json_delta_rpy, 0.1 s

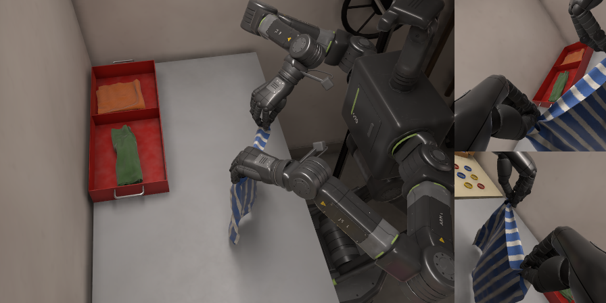R 375 -2 341, 16 8 -98, 89 42 18, 0, tips 14 41 124, 22 49 125, 3 47 126, -13 47 122, -28 49 109. L 470 139 341, 27 -29 -92, -62 68 -40, 0, tips 13 -46 122, 22 -51 126, 2 -50 127, -13 -47 121, -28 -49 109. Base. Camera 647 752 1234, -13 -60 -79, -98 21 0

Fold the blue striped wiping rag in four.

{"right": {"position": {"x": -1.9, "y": 4.4, "z": -0.8}, "rotation": {"roll": 0.0, "pitch": 0.0, "yaw": -2.0}}, "left": {"position": {"x": -1.6, "y": 4.2, "z": -1.4}, "rotation": {"roll": 0.2, "pitch": 0.1, "yaw": -0.3}}}
